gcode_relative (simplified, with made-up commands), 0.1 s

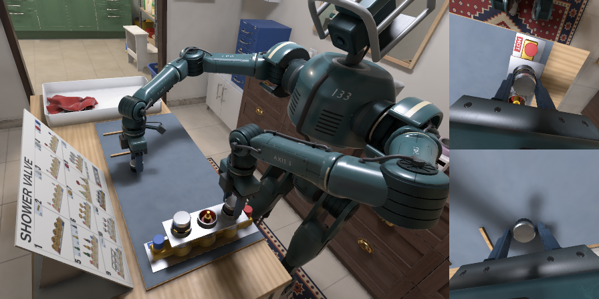R 543 -295 37, 0 0 -100, 6 100 0, 55. L 404 57 120, 0 0 -100, 5 100 0, 42. Base. Camera 738 408 649, -50 -63 -59, -83 54 13

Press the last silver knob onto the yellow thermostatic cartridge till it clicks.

T1 G91 G1 X0.4 Y0.1 Z-0.6 A0.0 B0.0 C0.0 S31.5
T2 G91 G1 X0.2 Y-0.1 Z3.7 A0.0 B0.0 C0.0 S31.6
